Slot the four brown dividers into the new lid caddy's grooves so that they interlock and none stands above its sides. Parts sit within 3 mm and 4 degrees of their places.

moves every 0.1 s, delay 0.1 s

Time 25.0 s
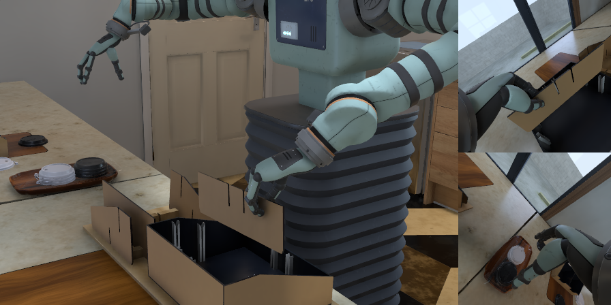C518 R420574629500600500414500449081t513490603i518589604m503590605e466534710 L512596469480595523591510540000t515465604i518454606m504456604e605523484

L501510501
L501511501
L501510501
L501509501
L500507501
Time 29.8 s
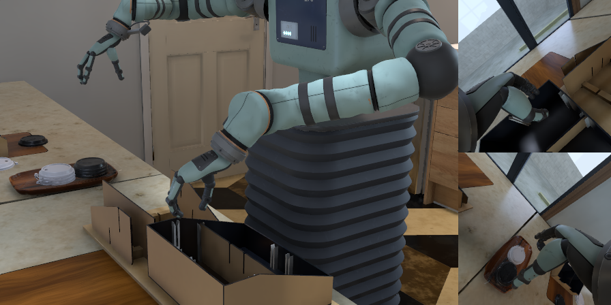C518 R420574629500600500414500449081t513490603i518589604m503590605e466534710 L483605491489598518589501546034t513484604i517438606m503437605e579543482

L450501538495497494500
L451501538495497494500
L453501537496497493500
L458501533496497494500
L465501528497497495500
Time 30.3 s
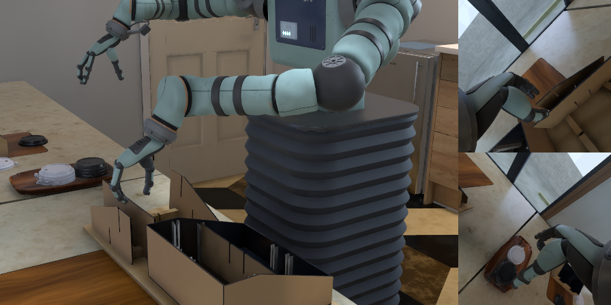C518 R420574629500600500414500449081t513490603i518589604m503590605e466533710 L455607512501600509586494551034t513484604i517438606m503437605e545551495

L475501521498498497500
L484501514498499498500
L492500507e487496510
hold
hold
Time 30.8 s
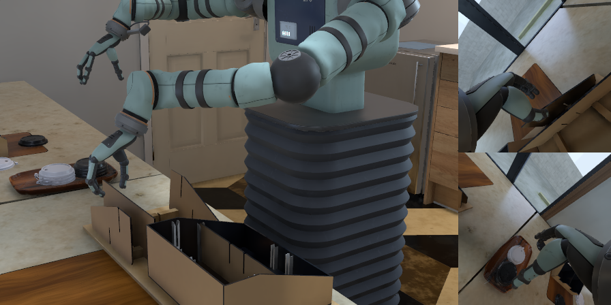C518 R420574629500600500414500449081t513490603i518589604m503590605e466533710 L442607523507600505583491554034t513484604i517438606m503437605e529551507

hold
hold
hold
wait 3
L502499498
hold
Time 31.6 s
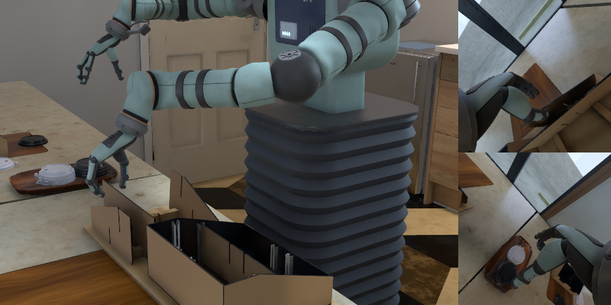C518 R420574629500600500414500449081t513490603i518589604m503590605e466533711 L442608522507600505584491554034t513484604i517438606m503437605e529550507

hold
L502498500
hold
L501499500t500497500i500504499m500502500
L501504500t500495500i500507499m500505500
L502511500t500495500i500506500
L502516501t500495500i500504500m500505500
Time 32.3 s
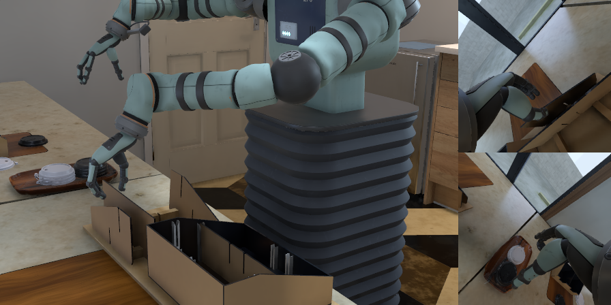C518 R420574629500600500414500449081t513490603i518589604m503590605e466533711 L442609522507600505583491554027t513481604i517442605m503440605e529551507

L501518501t500496500i500504500m500505500
L501516500t500496500i500505500m500505500
L502514500t500496500i500505500m500505500
L502510500t499496500i500505500m500505500
L501506500t499496500i500505500m500505500
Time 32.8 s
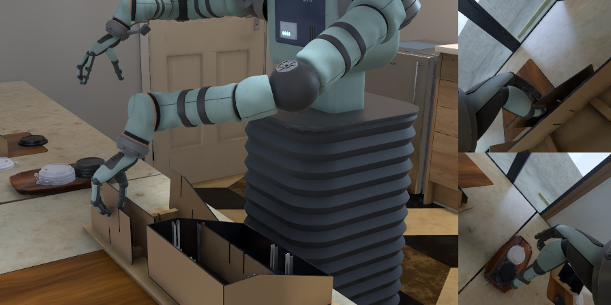C518 R420574629500600500414500449081t513490603i518589604m503590605e466533711 L443619523507600505583491554014t513475604i517449605m503447605e529555510

L501502500t500496500i500505500m500505500
Lt500495500i500505500m500505500
Lt500495500i500506500m500505500
Lt500495500m500505500
Lt500495500m500504500
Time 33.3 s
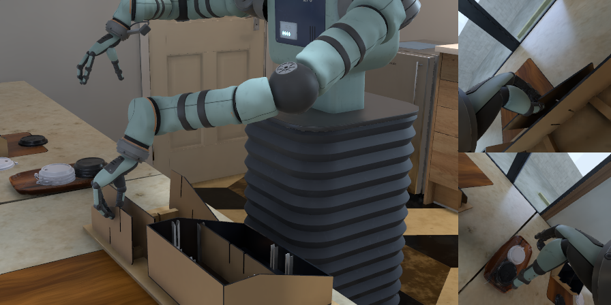C518 R420574629500600500414500449081t513490603i518589604m503590605e466533711 L442620522507600505584491554002t513470605i518455606m503454605e529556511

Lt501494498i500505498m500501499
Lt501487495i499509496m500503497
Lt502482491i499512494m501505496
Lt502483493
Lt502483493i499513495m500506498
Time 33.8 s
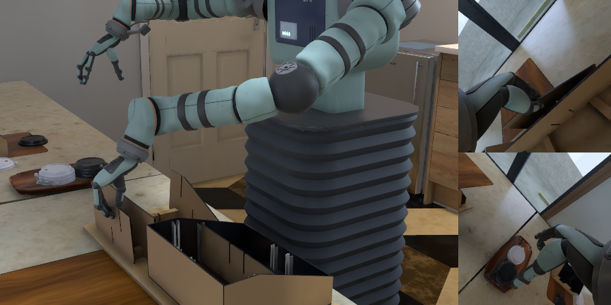C518 R420574629500600500414500449081t513490603i518589604m503590605e466534711 L442620522507600505583491554000t513467604i518457605m504456605e529556511

hold
Li496512495
Lt502482493
Lt501482493i496505498m501505497
Li500507497
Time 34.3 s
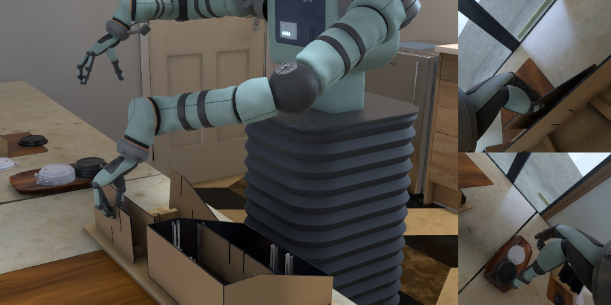C518 R420574629500600500414500449081t513490603i518589604m503590605e466533711 L442620522507600505583491554000t513468604i518458605m503457605e529556511

hold
hold
Lt501483493
hold
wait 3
L502489500
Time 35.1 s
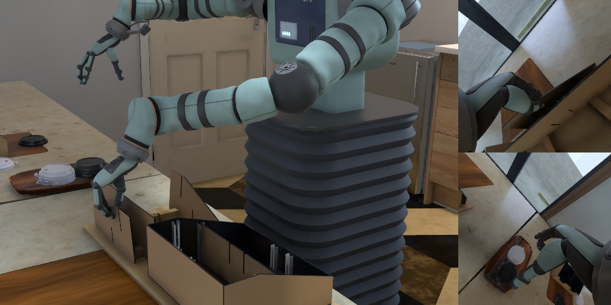C518 R420574629500600500414500449081t513490603i518589604m503590605e466533711 L442620522507600505583491554000t514467604i521457606m503456605e529556511

L502477500
L501466500
L501458500
L503451498500501500500e499476487
L505447497500504500500
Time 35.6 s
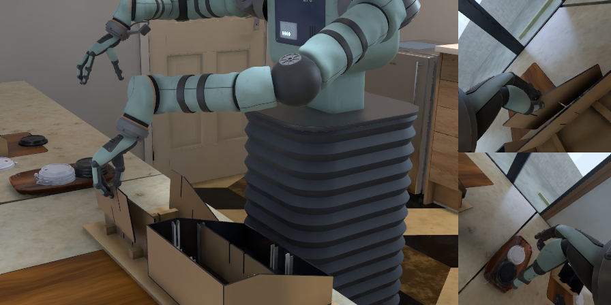C518 R420574629500600500414500449081t513490603i518589604m503590605e466533711 L443607522507600505583492554000t513467604i521457606m503456605e529551507

L514450492500511501500
L524458485500519502500
L531474480501525503500
L534489478502527503500
L534497478501528503500
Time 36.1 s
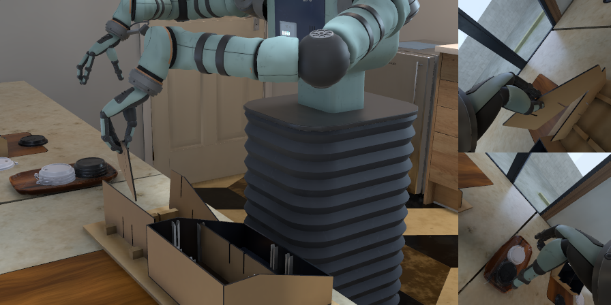C518 R420574629500600500414500449081t513490603i518589604m503590605e466533711 L451585517504600503595495531000t513467604i521457606m503456605e541541493

L533500478501528504500
L533500478501528504500
L534500478501528503500
L534500478502528503500
L534500478502528504500
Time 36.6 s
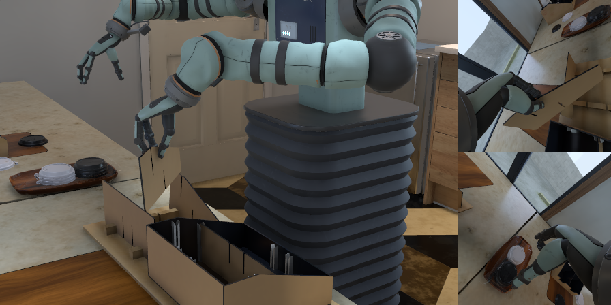C518 R420574629500600500414500449081t513490603i518589604m503590605e466533711 L467584506500600503599501483000t513467604i521457606m503456605e564540483

L533500478501528504500
L533500478501528503500
L531500479501527503500
L528500481501524503500
L524500485501520503500
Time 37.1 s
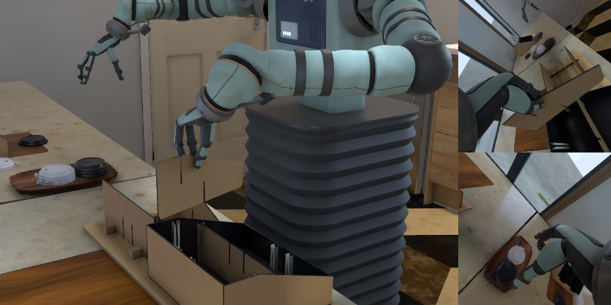C518 R420574629500600500414500449081t513490603i518589604m503590605e466534711 L486585492495600507573508432000t513467604i521457606m503456605e575541482

L520500488501516502500
L516503490500513501500
L512506492500510501500
L508511496500507500500
L505513498500504500500
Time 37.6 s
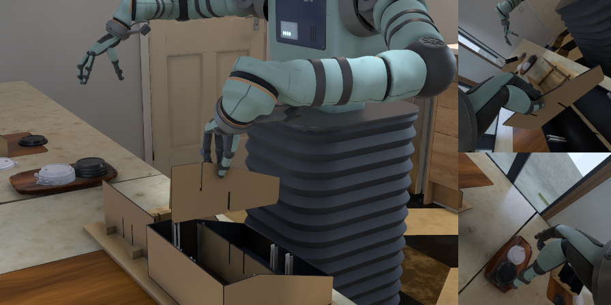C518 R420574629500600500414500449081t513490603i518589604m503590605e466534710 L495587486493599510550512414000t513467604i521457606m503456605e577542482

L503508499
hold
hold
hold
hold
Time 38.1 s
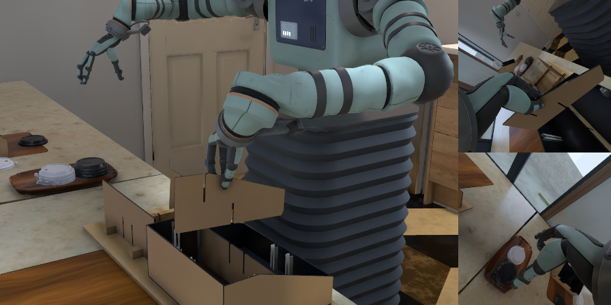C518 R420574629500600500414500449081t513490603i518589604m503590605e466534710 L497591485493599510547512413000t513467604i521457606m503456605e576544483

hold
hold
hold
hold
L501499502
hold
L501498501
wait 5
L500498501499496499500
L499498500499492498500
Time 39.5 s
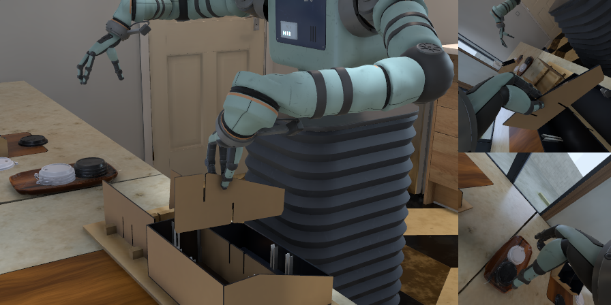C518 R420574629500600500414500449081t513490603i518589604m503590605e466534710 L497591485493599510547512413000t513467604i521457606m503456605e576544483

L500499500499491498500
L500499500498492499500
L500502500499495499500
L501506501
L501508501
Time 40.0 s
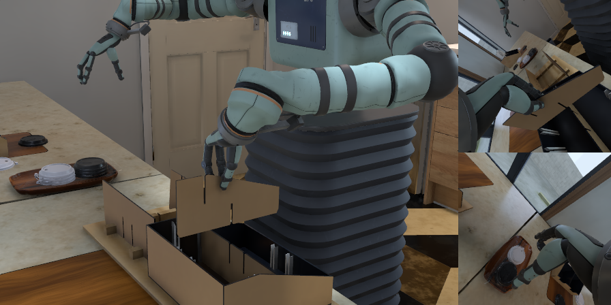C518 R420574629500600500414500449081t513490603i518589604m503590605e466534710 L496591485495600507559508420000t513467604i521457606m503456605e579544483

L501509501
L501510500
L500510500
L499510500
L499510500
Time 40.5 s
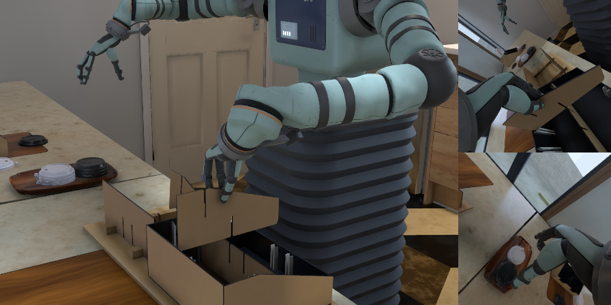C518 R420574629500600500414500449081t513490603i518589604m503590605e466534710 L496598485496600507559508420000t513467604i521457606m503456605e578547484

L500511500
L500512500
L501512500
L501512500
L500512500
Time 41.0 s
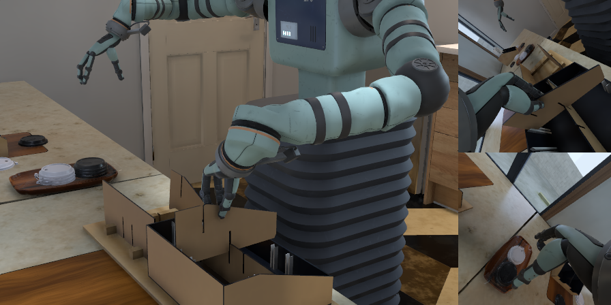C518 R420574629500600500414500449081t513490603i518589604m503590605e466534710 L495605485496600507559509420000t513467604i521457606m503456605e576551485

L500511501
L501513501
L501515501
L502516501
L502516501
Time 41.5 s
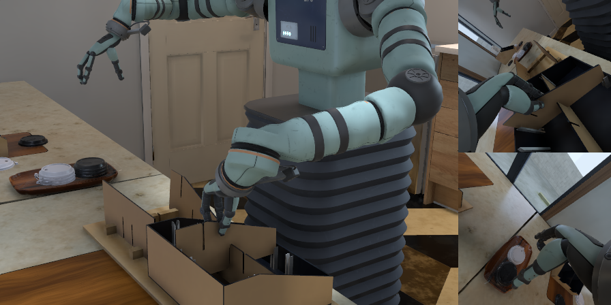C518 R420574629500600500414500449081t513490603i518589604m503590605e466534710 L495613485496600507559509420000t513467604i521457606m503456605e574555487

L502513501
L501509501
hold
hold
L501499500
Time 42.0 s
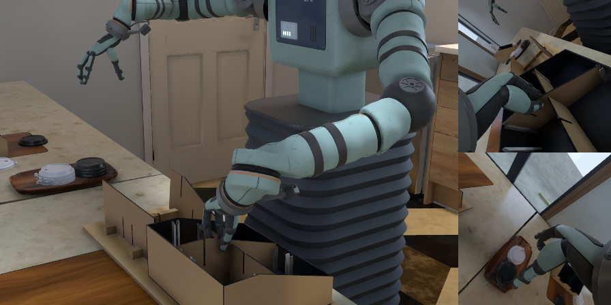C518 R420574629500600500414500449081t513490603i518589604m503590605e466534710 L496620485496600507559509420000t513467604i521457606m503456605e573559489

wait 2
Lt502487496i498506498m500505498
L500498501t500496498i499502499m500502499
Lt500501500i500499500m500499500
Lt500501500
L501498500t500501500i500498500m500498500
Lt500502500i501497500m500497500
Lt500506500i501491500m500494500
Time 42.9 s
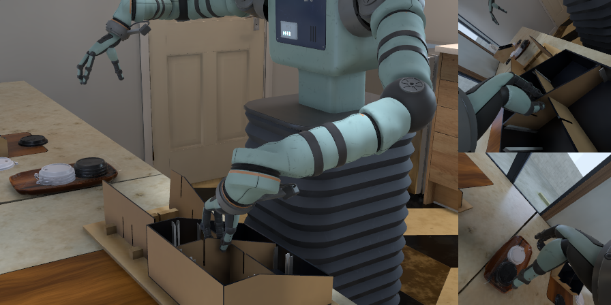C518 R420574629500600500414500449081t513490603i518589604m503590605e466534710 L495619485496600507559508420002t514469605i521455606m503454606e573559489

Lt499511500i500487500m500489500
L501498501t499514500i499485500m500486500
L501490501t499510500i497489500
L501480500i497494500m500493500
L501472501500499500500t500502500i497498500
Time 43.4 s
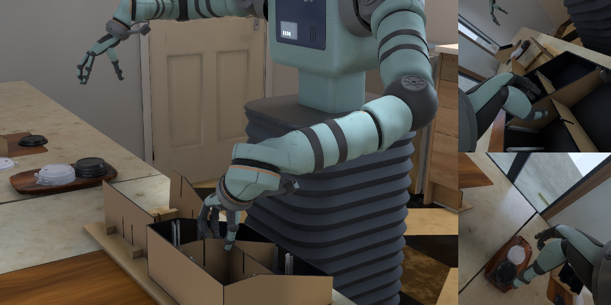C518 R420574629500600500414500449081t513490603i518589604m503590605e466534710 L496617485496600507559508420031t512483605i520439606m503439605e574558489

L500469504500498500500
L498473510501494501500
L496480517502490501500e513490496
L496489522502487501500
L495496526502484501500
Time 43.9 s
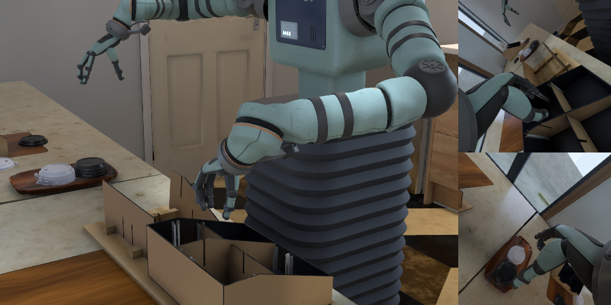C518 R420574629500600500414500449081t513490603i518589604m503590605e466534710 L494604489494600507566509426034t512484605i518438606m503437606e579551485

L493501532503480501500
L491502538504476502500
L490502542504474502500
L490501546504473502500e503513505
L490501548504473503500e500531514
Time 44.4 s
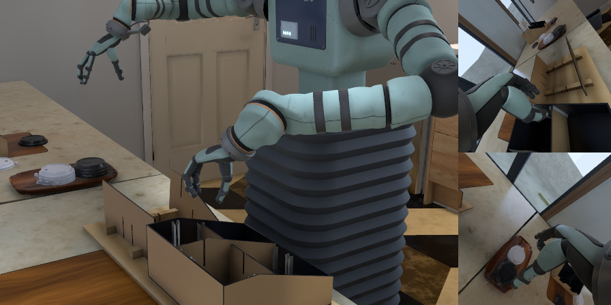C518 R420574629500600500414500449081t513490603i518589604m503590605e466534710 L489605510489599509592513463034t512484605i518438606m503437606e586551485

L489501547504472503500e496548526
L488501546504471503500
L489502545503471503500
L489501544503471502500
L489501543503472502500
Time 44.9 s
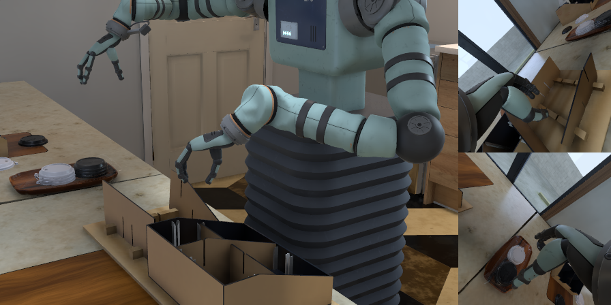C518 R420574629500600500414500449081t513490603i518589604m503590605e466534710 L483607535480598508597519516034t512484605i518438606m503437606e583576501

L491502539502475502500
L493502533502479501500
L495501525502484500500
L497500517501489500500
L499500509
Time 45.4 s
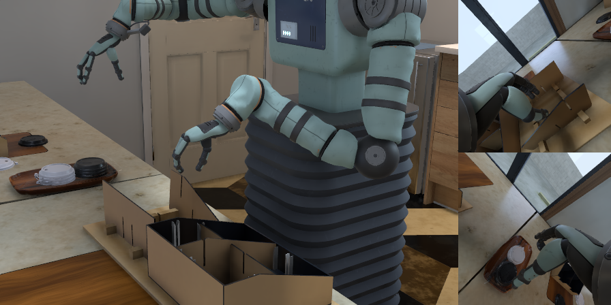C518 R420574629500600500414500449081t513490603i518589604m503590605e466534710 L479607552475597505584519551034t512484605i518438606m503437606e574595532

hold
hold
L502499500500499500500
hold
L501499500
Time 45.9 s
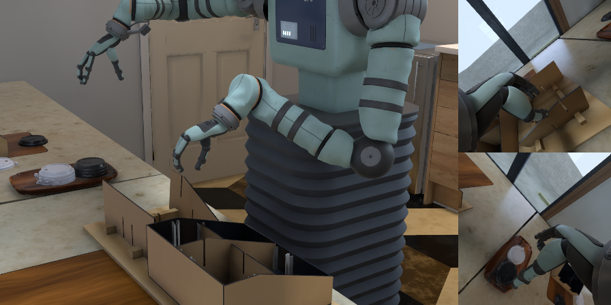C518 R420574629500600500414500449081t513490603i518589604m503590605e466534710 L478607555475597504581519556034t512484605i518438606m503437606e572596537

hold
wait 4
L502499499
hold
hold
L501506499t500497500i500504500m500503500
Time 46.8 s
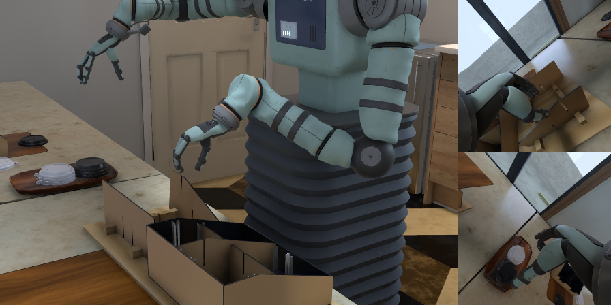C518 R420574629500600500414500449081t513490603i518589604m503590605e466534710 L478608555475597504581519556034t512484605i518438606m503437606e573596537

L501514499500501500500t500494500i500507500m500506500e503498491
L502519499t500494500i500507500e504498490
L502520499t500495500i500507500m500506500e505499493
L501518500t500495500i500507500m500506500
L501515500t500496500i500507500m500506500
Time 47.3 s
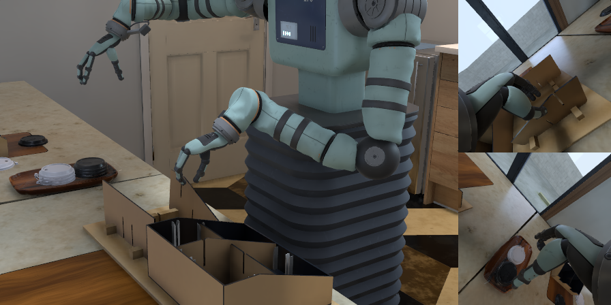C518 R420574629500600500414500449081t513490603i518589604m503590605e466534710 L479616554475597504581519555022t513478605i518445606m503443606e574596534

L501511500t500496500i500507500m500506500
L501507500t500495500i500508500m500506500
Lt500495500i500507499m500506500
Lt500495500m500506500
Lt500495499i500503499m500506499
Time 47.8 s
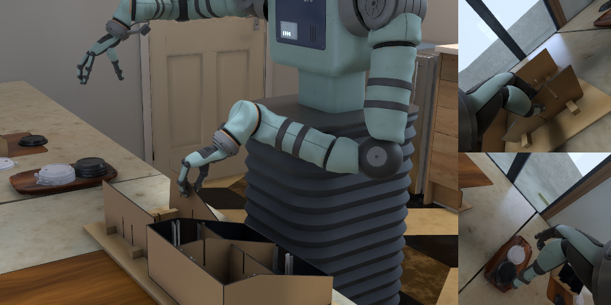C518 R420574629500600500414500449081t513490603i518589604m503590605e466534710 L478622554475597504581519555006t513472605i518455606m503452606e575596533

Lt500495500
L502499500m500501500
Lt501494498i499506498m500503499
Lt501488495i498510496m501505497
Lt502483493i498514494m501508496
Lt502484493
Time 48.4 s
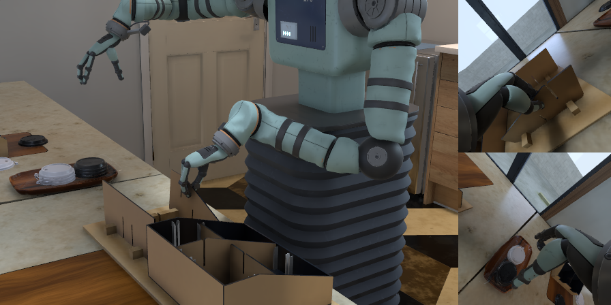C518 R420574629500600500414500449081t513490603i518589604m503590605e466534710 L478622554475597504581519555000t513468605i518456606m503455606e576596533

Li499514494
hold
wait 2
Li496508497
Lt500483493
hold
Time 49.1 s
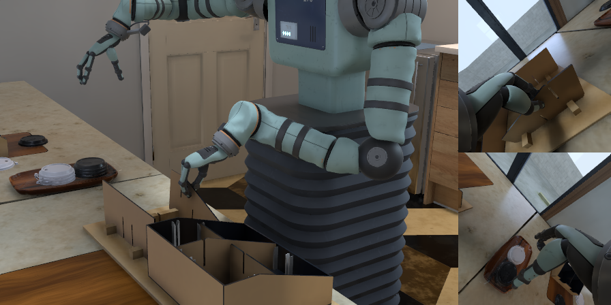C518 R420574629500600500414500449081t513490603i518589604m503590605e466534710 L478622554475597504581519555000t514468604i522458606m504457605e576596533

Lt500484493
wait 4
L502488500
L502476500
L501465500e492500504
L501457499e487500507
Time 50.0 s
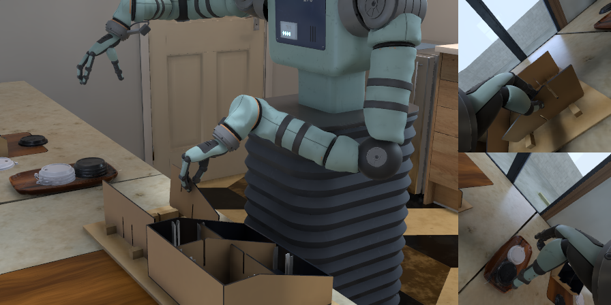C518 R420574629500600500414500449081t513490603i518589604m503590605e466534710 L479617554475597504582519555000t513467604i520457606m504457606e575596534

L502449497500499500500e482500508
L503446492500496500500e475495499
L508452478500488500500e475492491
L512461464500480499500e480493492
L515476454500475499500e490498501
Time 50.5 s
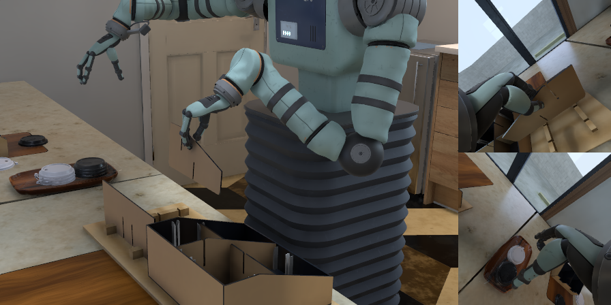C518 R419574629500600500414500449081t513490603i518589604m503590605e466534710 L480592550475597502577519562000t513467604i520457606m504456606e565594534

L517490450500472500500e499502510
L519498448501470499500e501504512
L519500448501470499500e498502510
L518500447500470499500e494500508
L517500447500470499500e491499505
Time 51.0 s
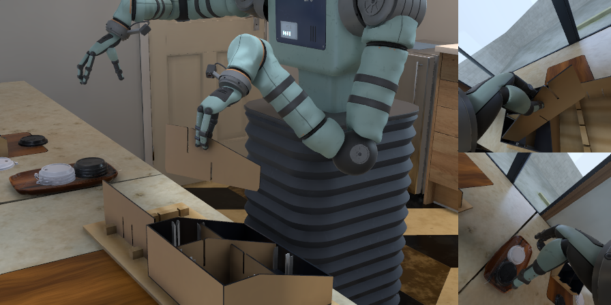C518 R420574629500600500414500449081t513490603i518589604m503590605e466534710 L488586522477597493537516592000t513467604i520457606m504456606e563595538

L517500447500470499500e488497501
L518500447500470499500e485495497
L517499450500472499500
L516499454499474499500
L513499462499479500500
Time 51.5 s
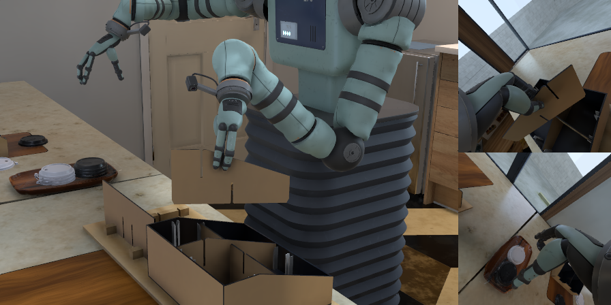C518 R420574629500600500414500449081t513490603i518589604m503590605e466534710 L496586493486598484484513598000t513467604i520457606m504456606e556592538

L511500470499483500500
L509503476499486500500
L507506481500489500500e498496490
L505510487500493500500
L504512493499497500500
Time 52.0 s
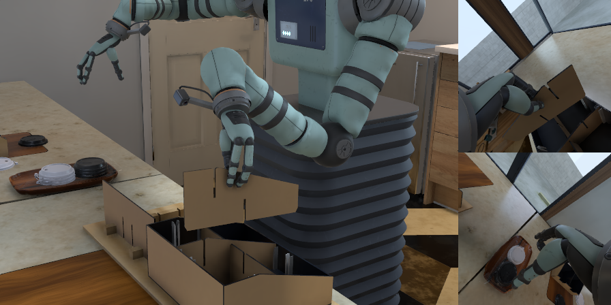C518 R420574629500600500414500449081t513490603i518589604m503590605e466534710 L501588478491598481456514589000t513467604i520457606m504456606e551589534

L503508497499499500500
L502502499
hold
hold
hold
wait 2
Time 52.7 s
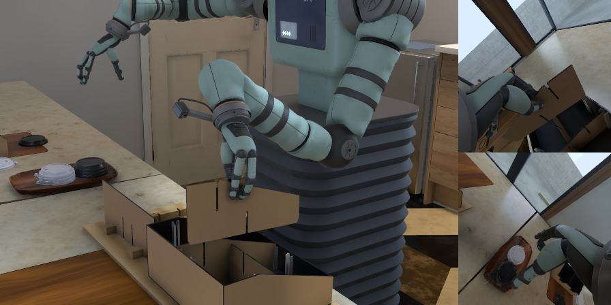C518 R420574629500600500414500449081t513490603i518589604m503590605e466534710 L502592475493598480452514587000t513467604i520457606m504456606e553590533

L502499500501496500500
L502499500501493501500
L501499500501492501500
L501499500501492500500
L502503500
